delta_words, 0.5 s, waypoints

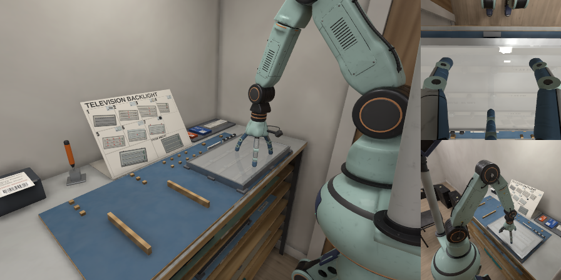R 187 391 820, -2 100 1, -93 -1 -36, 142, tips 0 -82 147, 70 42 147, -71 41 147. Base. Camera 440, 1 37 93, 100 -1 0

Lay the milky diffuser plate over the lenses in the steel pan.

R right 5 up 14 near 5 tipaway 0t500500500i500499501m500500500 B500500500
